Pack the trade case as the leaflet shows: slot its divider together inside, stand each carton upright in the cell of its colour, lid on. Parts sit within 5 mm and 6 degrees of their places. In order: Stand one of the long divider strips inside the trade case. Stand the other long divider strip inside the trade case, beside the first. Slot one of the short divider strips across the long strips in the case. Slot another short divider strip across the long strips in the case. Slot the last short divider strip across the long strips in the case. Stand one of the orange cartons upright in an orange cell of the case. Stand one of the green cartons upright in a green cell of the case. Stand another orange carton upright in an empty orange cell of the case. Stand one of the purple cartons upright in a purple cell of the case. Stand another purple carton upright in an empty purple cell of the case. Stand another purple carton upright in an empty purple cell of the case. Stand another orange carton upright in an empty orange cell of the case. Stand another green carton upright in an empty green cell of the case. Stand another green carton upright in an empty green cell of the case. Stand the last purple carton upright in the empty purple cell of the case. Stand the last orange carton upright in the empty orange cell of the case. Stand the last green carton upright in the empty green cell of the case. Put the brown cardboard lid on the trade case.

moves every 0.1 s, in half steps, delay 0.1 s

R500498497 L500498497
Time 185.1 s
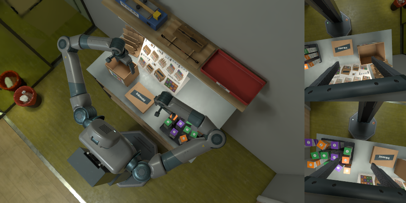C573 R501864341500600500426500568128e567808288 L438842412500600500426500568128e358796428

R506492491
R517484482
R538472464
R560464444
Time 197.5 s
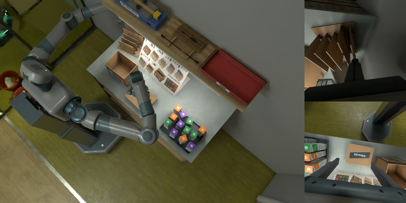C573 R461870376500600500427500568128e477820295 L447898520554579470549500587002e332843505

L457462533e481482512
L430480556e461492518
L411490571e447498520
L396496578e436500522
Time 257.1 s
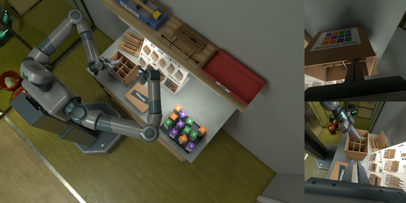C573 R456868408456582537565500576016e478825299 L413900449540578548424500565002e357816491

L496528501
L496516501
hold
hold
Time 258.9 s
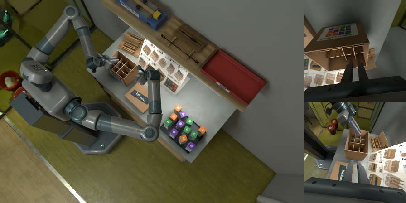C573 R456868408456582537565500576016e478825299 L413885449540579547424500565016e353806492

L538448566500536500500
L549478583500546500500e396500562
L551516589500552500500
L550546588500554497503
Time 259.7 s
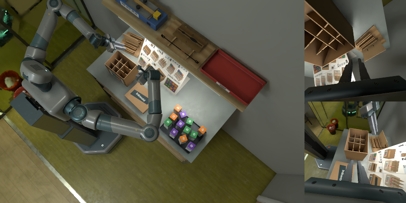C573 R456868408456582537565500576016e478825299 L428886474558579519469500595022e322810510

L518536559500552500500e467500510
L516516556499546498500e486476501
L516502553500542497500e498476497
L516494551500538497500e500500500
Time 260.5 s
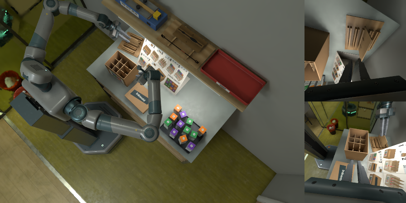C573 R456868408456582537565500576016e478825299 L436893495559579485524500597022e314814513

L509496548499538498500
L507500532500528497500
L502502516500516497500
hold
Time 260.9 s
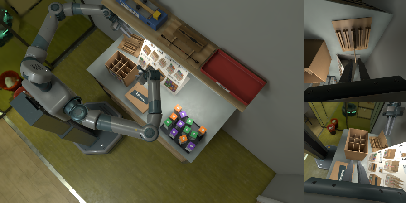C573 R456868408456582537565500576016e478825299 L438893504554579471547501589022e317827513

hold
L497498500
hold
L497500500
L499510498501500502500
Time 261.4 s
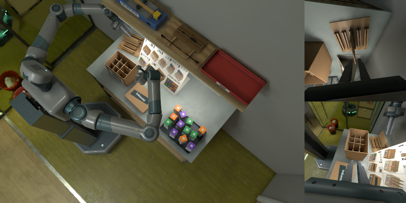C573 R456868408456582537565500576016e478825299 L438893505554579469549500587022e318828512

L496522498
L496534498
L497542500
L497540500
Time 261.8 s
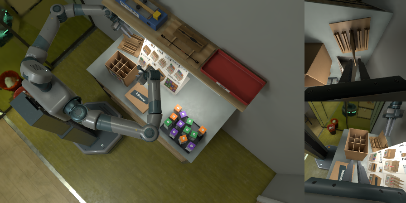C573 R456868408456582537565500576016e478825299 L438897505553579470549500587022e318830512

L497534500
L497520500
hold
L497500500
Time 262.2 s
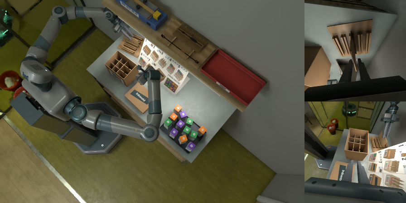C573 R456868408456582537565500576016e478825299 L438904505553579470549500587022e319834512

hold
L497498500502500499478
hold
hold
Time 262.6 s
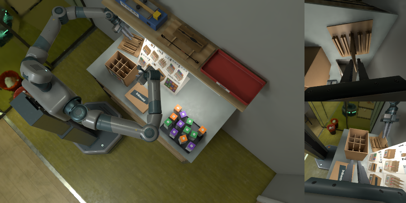C573 R456868408456582537565500576016e478825299 L438904505553579470549500587002e319834512

hold
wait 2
L497486500
L497470500e507482500
L497452500e503468500
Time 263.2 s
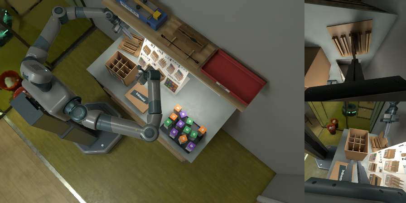C573 R456868408456582537565500576016e478825299 L438904505553579470549500587002e319834512

L495442496500498500500
L487448487500492500500
L478460474500484500500
L466476456500472500500
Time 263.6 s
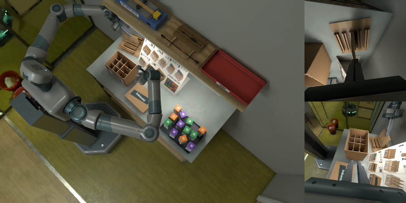C573 R456868408456582537565500576016e478825299 L438895504554579471548499588002e317827512

L455484441500462500500e459424506
L453484435500460500500e473406498
L455482439498462501500
L459476443497462500500e491438492
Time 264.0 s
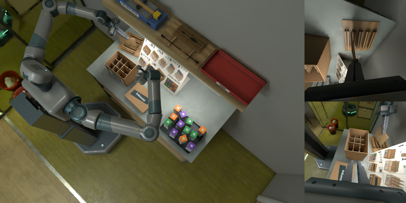C573 R456868408456582537565500576016e478825299 L431891495559579484528498596002e310814514

L465458448497460500500
L473434455497460500500
L482408463498462501500
L492390466498466501500e513428477
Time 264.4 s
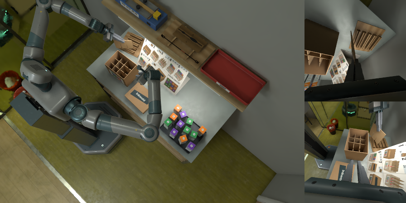C573 R456868408456582537565500576016e478825299 L425884486561579498504499600002e307803512

L502382466500470500500e522420470
L510384460500472500500e533420464
L514396449500472500500e544422459
L514412433500470500500
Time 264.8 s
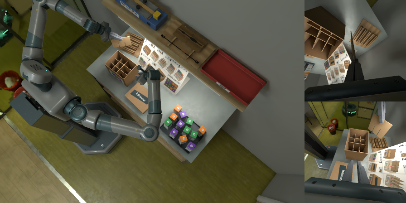C573 R456868408456582537565500576016e478825299 L425864479560579510484500599002e310789508

L514430413500468500500
L512448400500466500500
L510466389500464500500e602438419
L509482384500464500500e609444409
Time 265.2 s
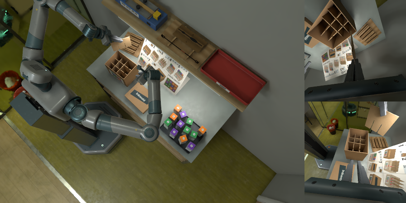C573 R456868408456582537565500576016e478825299 L428851465557579522465500594002e322776497

L508502383500466500500e613456401
L506520387500468500500
L504540401499472498500
L502552420499478498500
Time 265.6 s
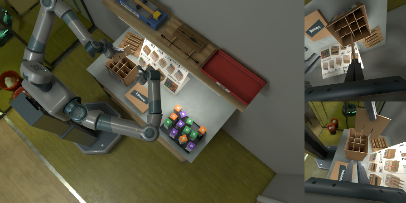C573 R456868408456582537565500576016e478825299 L430850444551579534445499584002e342766480

L499550450497486500500
L498540474500492500500
hold
L496508498500500500500
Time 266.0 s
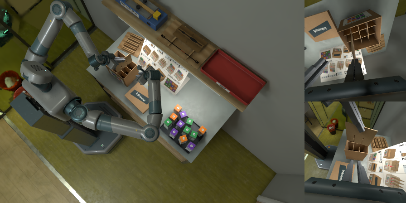C573 R456868408456582537565500576016e478825299 L431859433547579539436500577002e355769470

hold
hold
hold
L498508501
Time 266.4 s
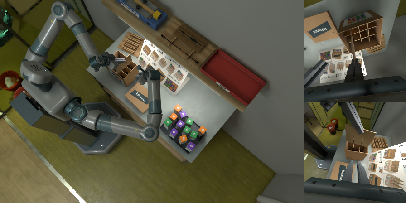C573 R456868408456582537565500576016e478825299 L431860433547579539436500577002e356770469

L500518500499500498500
L498528501499494498500e518516494
L498534501500488497500
L497540502502480499500
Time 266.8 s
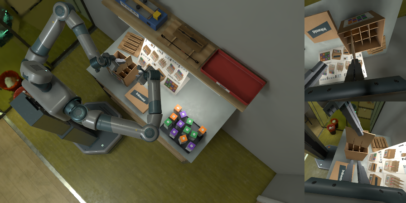C573 R456868408456582537565500576016e478825299 L432864433546579540435500576002e357772469

L496542501500474500500
L496538501500478500500
L496534501500486500500
L496530501
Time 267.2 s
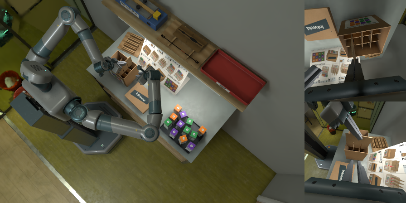C573 R456868408456582537565500576016e478825299 L432871433541579546425500566002e364776465

L496532501
L496540501
L497548500e521532494
L499556498e524536492
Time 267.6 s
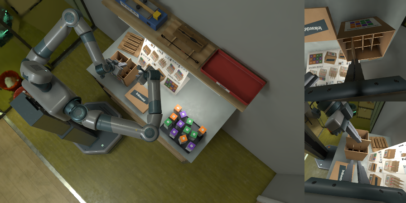C573 R456868408456582537565500576016e478825299 L431878433540579546424500565002e367780465

L497560500
L497554500
L496546498
L497538500
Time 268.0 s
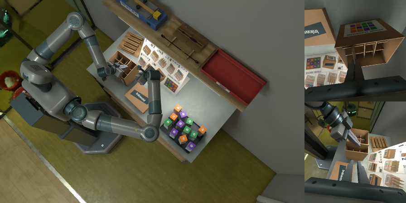C573 R456868408456582537565500576016e478825299 L432888433540579547424500565002e371786464

L494536499
L494542499
L493550498e518538494
L494554499e518542497
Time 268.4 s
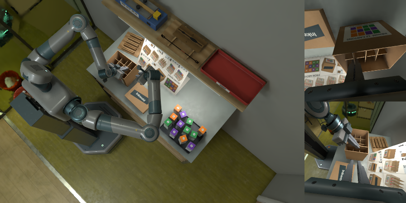C573 R456868408456582537565500576016e478825299 L431895433540579547424500565002e373792464

L496550498e513552507
L493542498e510558513
L493530498e503556520
L494516499
